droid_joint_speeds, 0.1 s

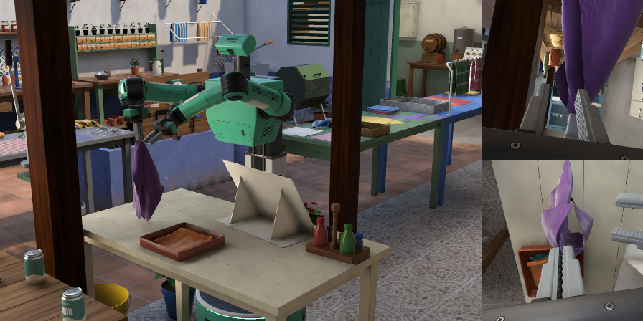R joints 100 16 -86 72 -81 96 143, 674 -35 379, -1 6 -100, -100 -8 0, 2. L joints 110 9 -111 114 40 -83 113, 601 -60 347, 88 -6 -47, 7 100 0, 29. Torso joints 703. Base. Camera 2298 1907 887, -74 -63 -24, -65 76 -1

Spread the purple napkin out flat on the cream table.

[0.00, -0.01, 0.00, -0.01, 0.00, 0.00, 0.00, 1.00, -0.07, -0.21, 0.04, -0.28, 0.14, -0.26, 0.10, 0.74, -0.001, 0.000, 0.000, 0.00]
